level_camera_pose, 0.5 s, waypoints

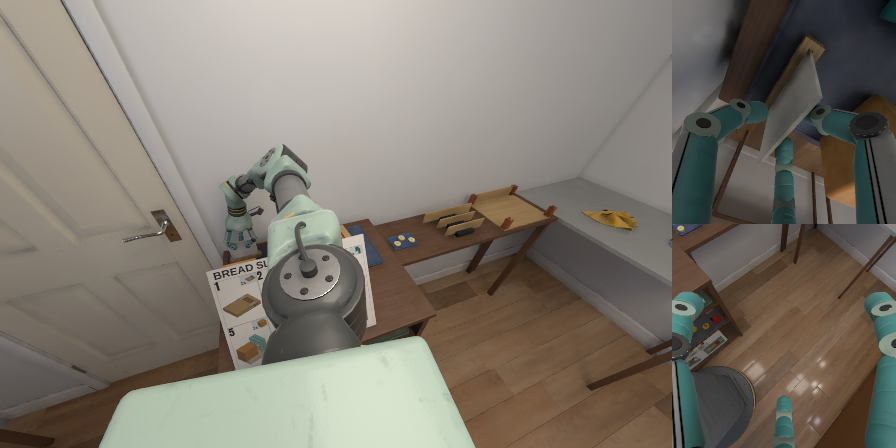R 416 300 -76, 38 67 64, 67 28 -69, 142, tips 0 -82 147, 71 41 147, -71 41 147. L -365 615 610, -17 98 -3, 97 16 -19, 33, tips 0 24 147, 21 -12 146, -22 -12 146. Base. Head 80 40. Camera 709, 0 65 76, 100 0 0
R604575231538567564567528431142t500500500i500500500m500500500 L409654403483598497597516481033t500500500i500500500m500500500 B500500500 E500500

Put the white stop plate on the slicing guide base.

L408655402483598497597516481025t500495500i497502501m503502501
